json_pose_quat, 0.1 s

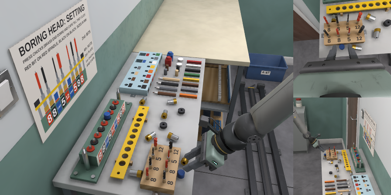R 527 115 889, 65 0 -76, 0 -100 0, 36. Base. Camera 524 651 1515, 19 -79 -59, -97 -22 -2
{"arm": {"position": [0.527, 0.115, 0.889], "rotation": [0.002, 0.938, 0.000, 0.346], "gripper": 0.036}, "base": [0.000, 0.000, 0.000]}

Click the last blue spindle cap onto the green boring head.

{"arm": {"position": [0.523, 0.118, 0.876], "rotation": [0.001, 0.939, 0.000, 0.345]}}
